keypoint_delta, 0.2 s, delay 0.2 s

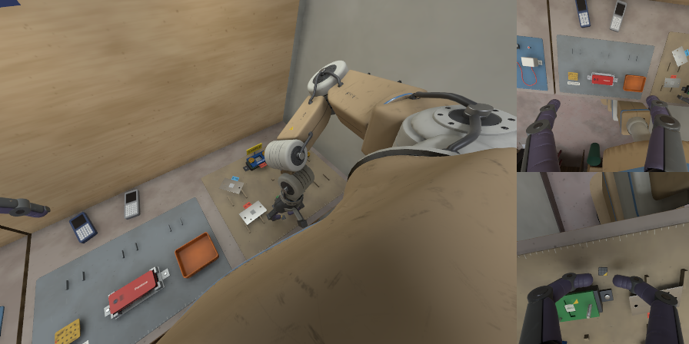R 92 587 227, 0 100 0, -94 0 -35, 26, tips 0 -21 130, 0 21 131. L -376 234 49, 0 100 0, 74 0 67, 126, tips 0 75 146, 0 -74 147. Base. Head -42 54. Camera 606, 0 82 58, 100 0 0

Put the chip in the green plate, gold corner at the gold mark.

R499517500501500501501500500t500500500i500500500 L500500500499500500499500500 B500500500 E501500
